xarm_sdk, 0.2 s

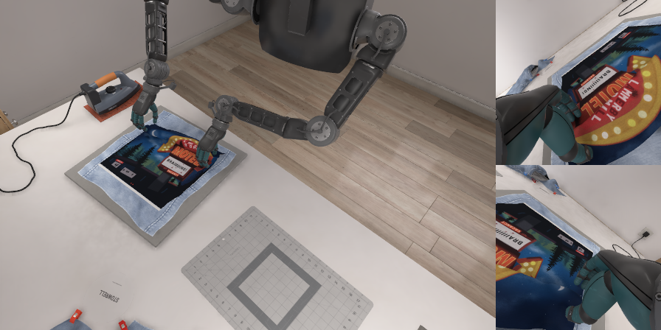R 363 -490 70, 2 0 -100, 99 -14 2, 40, tips 15 19 124, 21 74 126, 4 74 125, -12 75 122. L 366 -204 29, 6 0 -100, -99 14 -5, 54, tips 15 -12 124, 21 -81 125, 4 -81 125, -12 -82 122. Base. Camera 1017 331 986, -56 -31 -77, -49 87 1
right.set_servo_cartesian([363.4, -489.5, 69.7, 178.9, 0.1, 81.9])
right.set_gripper_position(352)
right.move_thumb(15.3, 19.2, 124.3)
right.move_index(21.4, 73.7, 125.6)
right.move_middle(4.0, 74.2, 125.1)
right.move_ring(-12.1, 75.5, 121.8)
left.set_servo_cartesian([365.8, -204.0, 29.4, -176.9, 0.5, -97.9])
left.set_gripper_position(480)
left.move_thumb(15.1, -11.8, 124.4)
left.move_index(20.9, -81.1, 125.2)
left.move_middle(4.1, -80.9, 124.9)
left.move_ring(-12.4, -81.9, 121.6)
base.move(0.0, 0.0, 0.0)

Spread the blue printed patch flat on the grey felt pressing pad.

right.set_servo_cartesian([363.3, -488.4, 55.2, 178.9, 0.1, 82.0])
right.set_gripper_position(354)
right.move_thumb(15.2, 19.4, 124.3)
right.move_index(21.5, 73.9, 125.6)
right.move_middle(4.0, 73.8, 125.3)
right.move_ring(-12.1, 75.4, 121.8)
left.set_servo_cartesian([366.2, -204.1, 28.7, -176.7, 0.5, -97.8])
left.set_gripper_position(469)
left.move_thumb(16.0, -13.6, 124.4)
left.move_index(20.9, -81.3, 125.2)
left.move_middle(4.1, -80.5, 125.2)
left.move_ring(-12.4, -82.1, 121.6)
